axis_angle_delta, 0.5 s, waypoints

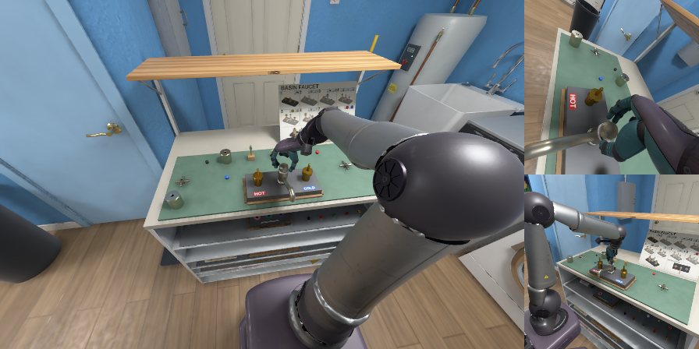R 486 0 129, 0 0 -100, 59 81 0, 40, tips 15 19 124, 24 74 125, 7 74 125, -10 40 66, -21 39 59. Base. Head -7 46. Camera 21 143 580, 69 -9 -72, -13 -99 0

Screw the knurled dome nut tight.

position: 0.1 -0.3 -0.1; rotation: 0.00 0.00 1.00 65.5; gripper: 4.0; thumb: 0.0 -0.1 0.0; middle: 0.0 0.1 0.0; ring: 0.0 0.0 -0.1; little: 0.0 0.0 0.0
base: 0.0 0.0 0.0
